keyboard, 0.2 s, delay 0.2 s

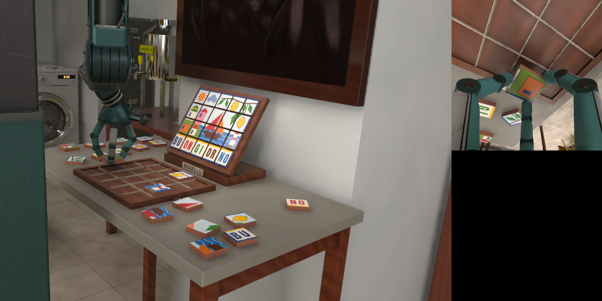R -302 343 1226, -9 100 1, -74 -6 -67, 54, tips 0 -33 151, 32 19 152, -32 18 152. Base. Camera 1195, 2 24 97, 100 -6 0

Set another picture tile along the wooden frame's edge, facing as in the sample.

> f3 w1 x14
